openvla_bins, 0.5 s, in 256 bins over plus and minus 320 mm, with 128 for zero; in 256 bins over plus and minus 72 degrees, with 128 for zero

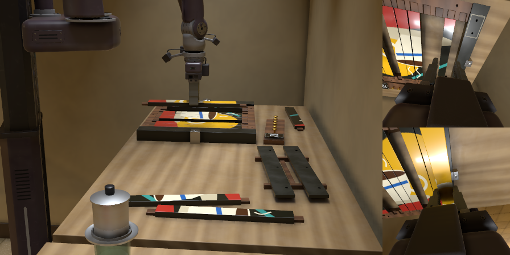R 9 -87 1538, 0 96 26, -7 26 -96, 34. L 5 -195 1859, 0 96 26, 13 -26 96, 41. Base. Camera 456, 0 -96 -26

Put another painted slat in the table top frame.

134 117 160 127 131 128 64 128 128 128 128 128 128 110 128 128 128
